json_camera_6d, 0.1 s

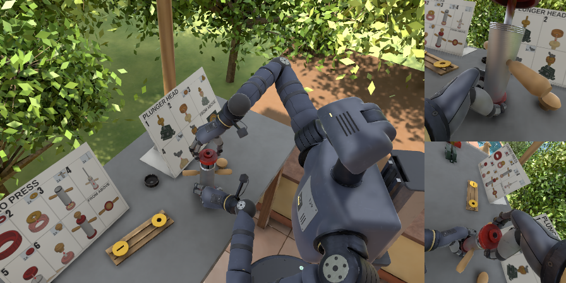R -18 47 1127, -3 71 71, -97 15 -19, 58, tips 15 6 124, 24 80 125, 6 79 125, -10 42 56, -22 42 51. L -15 183 1266, -15 -8 98, 97 17 17, 64, tips 18 -15 124, 21 -98 125, 1 -90 130, -10 -40 65, -22 -39 59. Base. Camera 1858, 3 -71 -70
{"right": {"position": [-0.018, 0.047, 1.127], "rotation": [0.242, 0.691, -0.682, -0.970, 0.147, -0.195], "gripper": 0.058, "thumb": [0.015, 0.006, 0.124], "index": [0.024, 0.080, 0.125], "middle": [0.006, 0.079, 0.125], "ring": [-0.010, 0.042, 0.056], "little": [-0.022, 0.042, 0.051]}, "left": {"position": [-0.015, 0.183, 1.266], "rotation": [0.185, -0.981, -0.052, 0.971, 0.174, 0.166], "gripper": 0.064, "thumb": [0.018, -0.015, 0.124], "index": [0.021, -0.098, 0.125], "middle": [0.001, -0.090, 0.130], "ring": [-0.010, -0.040, 0.065], "little": [-0.022, -0.039, 0.059]}, "base": [0.000, 0.000, 0.000]}

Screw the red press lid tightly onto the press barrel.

{"right": {"position": [-0.018, 0.049, 1.129], "rotation": [0.242, 0.690, -0.682, -0.970, 0.148, -0.195], "gripper": 0.043, "thumb": [0.016, 0.030, 0.122], "index": [0.023, 0.068, 0.123], "middle": [0.006, 0.066, 0.122], "ring": [-0.011, 0.042, 0.056], "little": [-0.021, 0.041, 0.052]}, "left": {"position": [-0.015, 0.184, 1.267], "rotation": [0.179, -0.982, -0.058, 0.973, 0.167, 0.161], "gripper": 0.050, "thumb": [0.018, -0.028, 0.123], "index": [0.021, -0.098, 0.125], "middle": [0.001, -0.075, 0.129], "ring": [-0.010, -0.040, 0.067], "little": [-0.021, -0.039, 0.059]}, "base": [0.000, 0.000, 0.000]}
